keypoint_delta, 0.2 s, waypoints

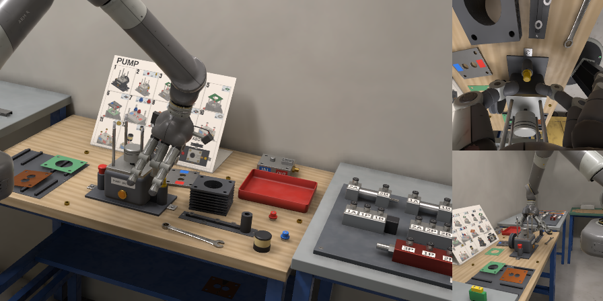R -102 714 1516, -18 98 7, -34 0 -94, 30, tips 0 -28 158, 30 124 157, 0 25 160, -30 125 157. Base. Camera 1596, 4 39 92, 100 -9 0

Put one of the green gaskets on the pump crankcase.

R498442501498501500499501500t500501500i500500500m500500500r500499500 B500500500
